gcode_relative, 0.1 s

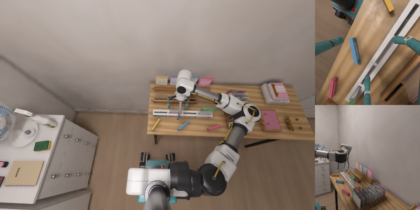R 445 -134 159, -28 2 -96, 96 -1 -29, 115, tips 0 -64 200, 56 32 200, -56 32 200. Base. Camera 67 -6 1062, 42 2 -91, 3 -100 0

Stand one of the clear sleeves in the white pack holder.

G91 G1 X1.3 Y0.0 Z-1.5 A0.0 B0.5 C0.0 S100.7
